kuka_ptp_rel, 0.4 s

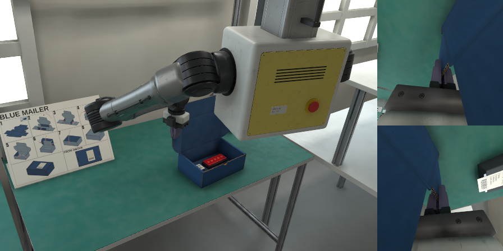R joints 84 31 -119 100 78 -60 -14, 476 -151 1004, -1 -1 -100, 100 -5 -1, 2. L joints 44 42 -74 118 54 -91 19, 379 161 1002, -1 0 -100, -79 -61 1, 2. Torso joints 541. Base. Camera -767 589 1733, 80 -34 -49, -35 -93 7

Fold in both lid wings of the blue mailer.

R: PTP_REL {A1 -2.76, A2 1.02, A3 2.67, A4 6.18, A5 -6.09, A6 -2.66, A7 46.25}
R: GRIP(0.0)
L: PTP_REL {A1 -6.26, A2 -5.29, A3 5.09, A4 1.97, A5 -5.72, A6 -6.58, A7 41.27}
L: GRIP(3.2)
